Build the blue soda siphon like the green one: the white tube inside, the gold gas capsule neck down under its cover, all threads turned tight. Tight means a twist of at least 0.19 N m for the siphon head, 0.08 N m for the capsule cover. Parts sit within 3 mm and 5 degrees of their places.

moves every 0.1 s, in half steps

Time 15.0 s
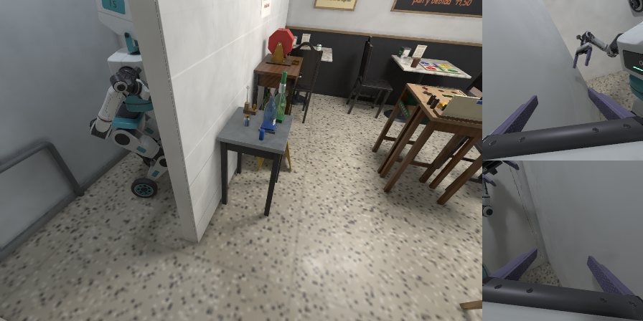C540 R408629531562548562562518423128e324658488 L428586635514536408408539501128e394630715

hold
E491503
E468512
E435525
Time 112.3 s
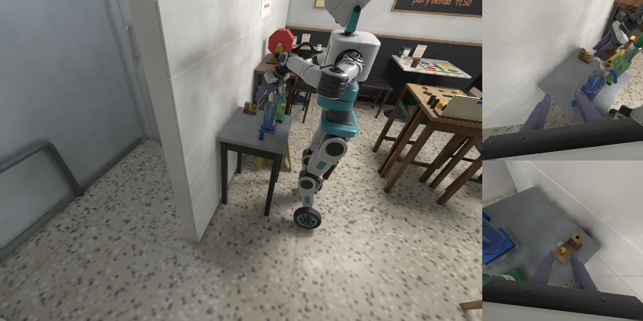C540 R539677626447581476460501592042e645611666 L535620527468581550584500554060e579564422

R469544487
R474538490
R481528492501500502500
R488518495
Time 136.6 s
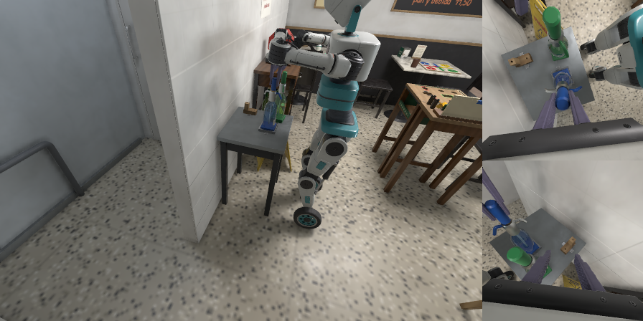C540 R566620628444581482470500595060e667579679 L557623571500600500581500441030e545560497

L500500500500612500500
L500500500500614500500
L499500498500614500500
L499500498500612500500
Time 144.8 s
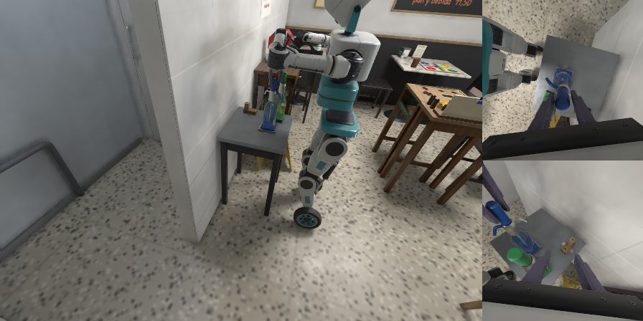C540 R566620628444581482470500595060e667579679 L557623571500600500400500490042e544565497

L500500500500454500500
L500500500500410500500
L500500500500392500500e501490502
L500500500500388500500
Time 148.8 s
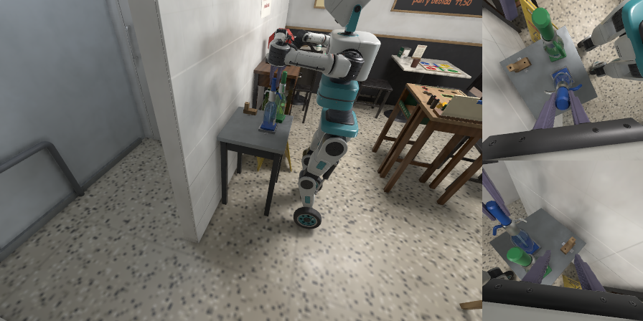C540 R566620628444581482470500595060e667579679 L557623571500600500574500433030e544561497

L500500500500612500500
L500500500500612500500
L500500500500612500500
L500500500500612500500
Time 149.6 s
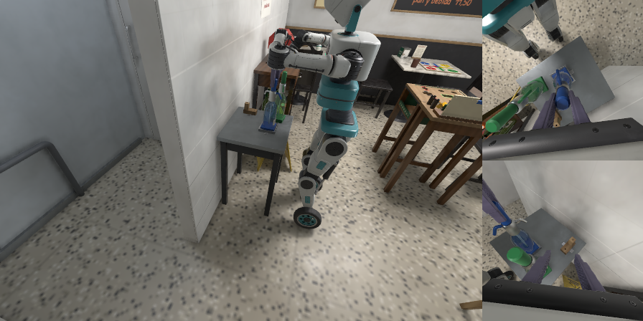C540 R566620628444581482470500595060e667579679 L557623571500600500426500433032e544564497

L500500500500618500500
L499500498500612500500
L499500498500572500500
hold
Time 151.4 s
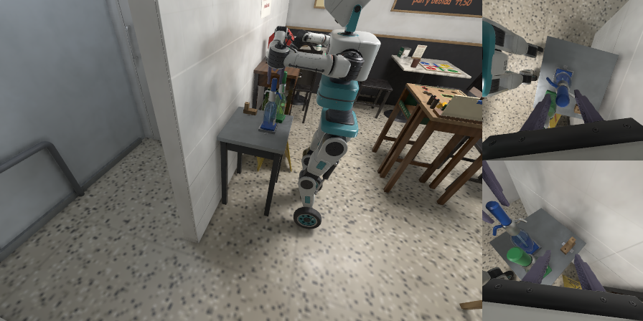C540 R566620628444581482470500595060e667579679 L557618571500600500400500491060e544562498

L496428493503492501500
L493428483505486503500
L484446469512472505500
L477470453519456507500
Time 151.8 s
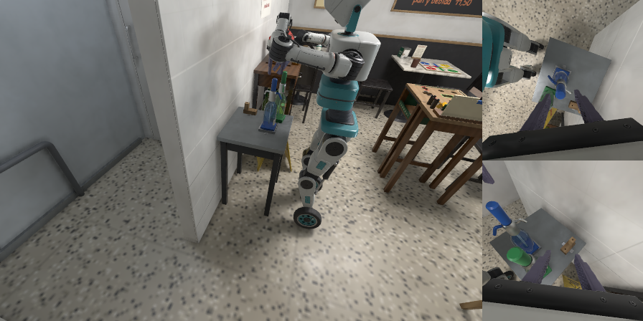C540 R566620628444581482470500595060e667579679 L555604568497600505402498479060e545555492

L467496435526440509500
L461516424532430507500
L459528417539426502500
L458530413541424497500
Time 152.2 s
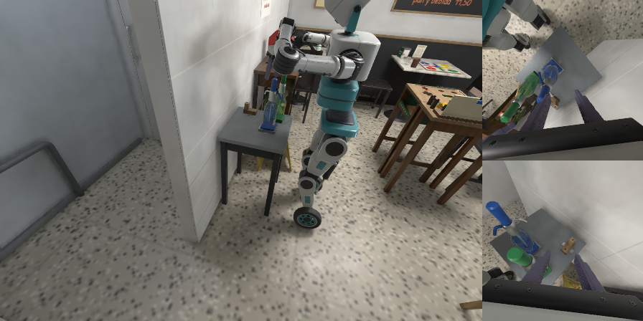C540 R566620628444581482470500595060e667579679 L548605554487597522420503440060e548561463

L458528413544426492500
L459528417543430490500
L464524427539440490500
L471518442532454490500
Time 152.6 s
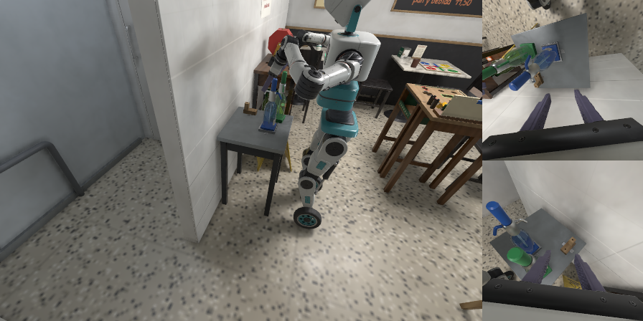C540 R566620627444581482470500595060e667579679 L538612534473586544468535412060e567570432

L479512460523470493500
L486508477515482495500
L494504489
hold
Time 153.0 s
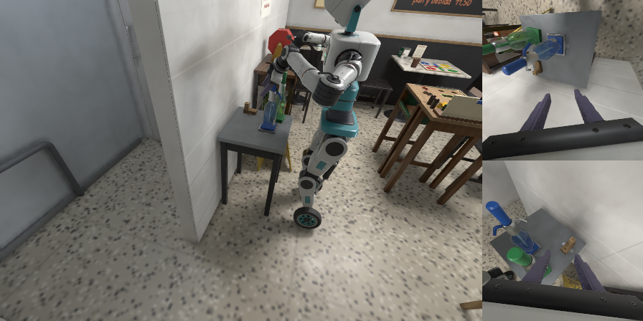C540 R566620628444581482470500595060e667579679 L535614528469581550483547413060e578571423

hold
hold
hold
hold
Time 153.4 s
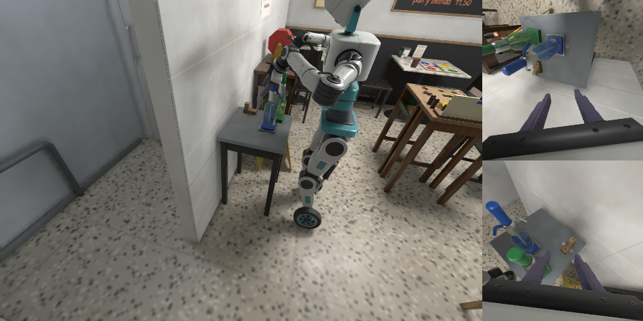C540 R566620628444581482470500595060e667579679 L535614528469581550483547413060e578571423

hold
hold
hold
hold
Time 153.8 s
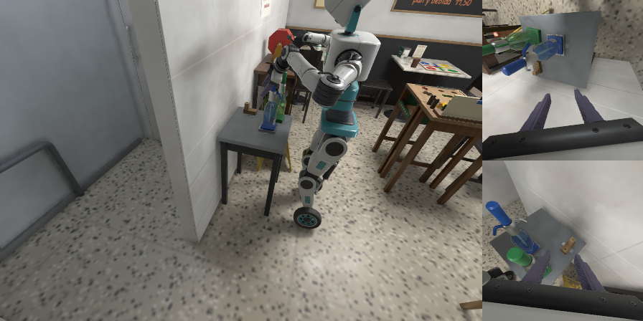C540 R566620628444581482470500595060e667579679 L535614528469581550483547413060e578571423

done
